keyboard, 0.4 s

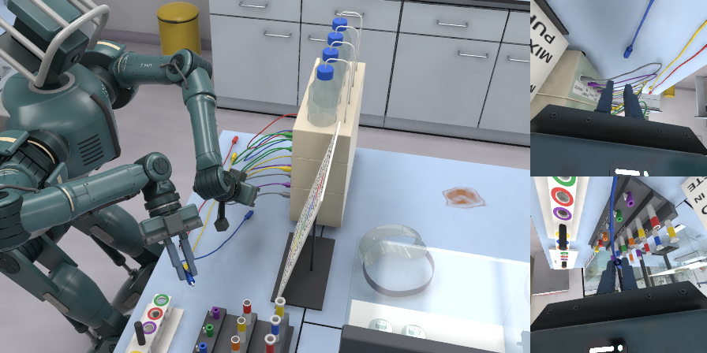R -151 872 770, 34 70 -63, 89 -1 46, 12. L -43 951 1090, 33 70 64, -89 -1 46, 19. Base. Camera 1048, 0 64 77, 100 0 0

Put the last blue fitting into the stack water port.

R> x12 L> d6 f44 w8 q1
